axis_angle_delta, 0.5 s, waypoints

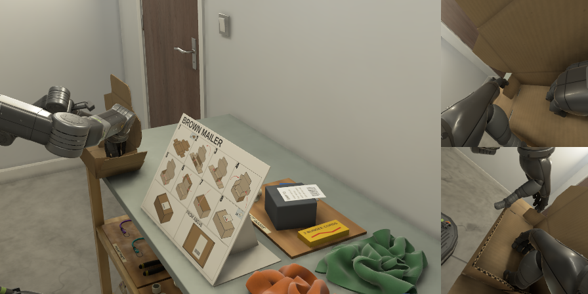R 474 -58 837, 1 1 -100, 6 100 1, 49, tips 15 15 124, 21 79 125, 4 79 125, -12 80 121, -27 82 110. L 436 62 877, 10 -4 -99, -72 -69 -4, 96, tips 17 36 106, 21 -130 107, 4 -131 108, -13 -130 105, -30 -124 85. Base. Camera 50 -1635 1571, 43 81 -39, 88 -47 -1

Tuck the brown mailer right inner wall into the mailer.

right position: -0.5 -0.1 5.5; rotation: 0.78 0.59 -0.18 0.9; gripper: 4.7; thumb: 0.0 0.1 0.1; index: 0.0 0.0 0.0; middle: 0.0 0.1 0.1; ring: 0.0 0.0 0.0; little: 0.0 0.0 0.0
left position: 0.2 -0.1 -0.8; rotation: -0.36 0.93 -0.08 1.6; thumb: 0.0 -0.2 0.1; index: 0.0 0.4 0.3; middle: 0.2 0.4 0.3; ring: 0.0 0.0 0.0; little: 0.0 0.0 0.0
base: 0.0 0.0 0.0
